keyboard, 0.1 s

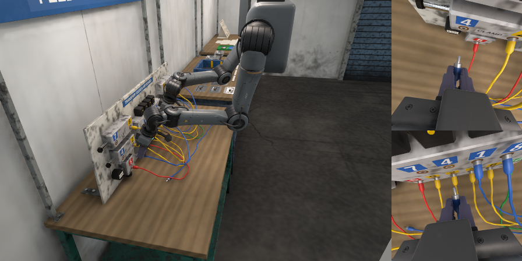R -200 666 1300, -37 93 9, 22 0 97, 14. L -255 670 968, -36 93 8, 22 0 97, 14. Base. Camera 871, -1 49 87, 100 2 0

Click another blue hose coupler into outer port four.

R> a7 f2 w1 x14 L> a11 f7 w2 x14
